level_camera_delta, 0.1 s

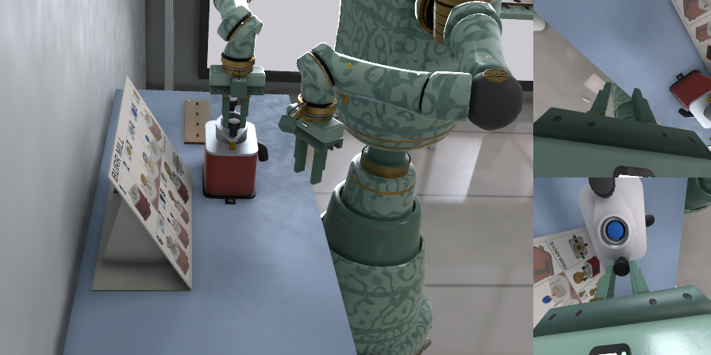R -11 709 1327, 0 100 0, 99 0 13, 25. L 135 692 1118, 0 100 0, -61 0 79, 37. Base. Camera 1677, 4 54 84, 100 -8 0

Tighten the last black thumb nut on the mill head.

R498500500500538500515 L500500500 B500500500
